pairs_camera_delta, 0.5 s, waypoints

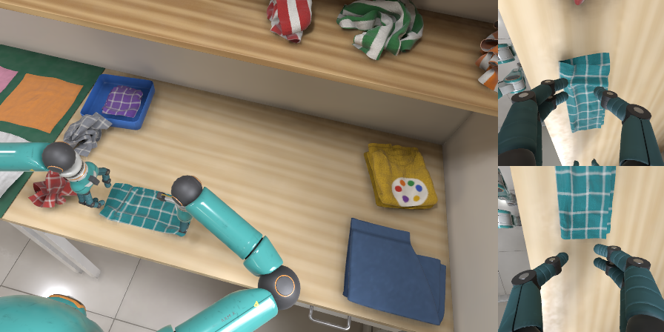R -177 144 1021, -14 37 92, 21 -90 39, 38, tips 0 -28 146, 12 27 147, -12 27 147. L -441 79 1045, 6 43 90, 35 -85 39, 38, tips 0 28 145, 12 -27 147, -12 -27 147. Base. Camera 1842, 6 -53 -84

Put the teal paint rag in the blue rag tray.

R: position x=+10 y=-13 z=-1 rotation rx=-3.2 ry=-1.5 rz=+0.7 grip=-1 thumb thumb_x=+0 thumb_y=+1 thumb_z=+0 index index_x=+0 index_y=+0 index_z=+0 middle middle_x=+0 middle_y=-1 middle_z=+0 | L: position x=+7 y=-11 z=+1 rotation rx=-3.1 ry=+1.0 rz=+3.3 grip=-1 thumb thumb_x=+0 thumb_y=-1 thumb_z=+0 index index_x=+0 index_y=+1 index_z=+0 middle middle_x=+0 middle_y=+0 middle_z=+0
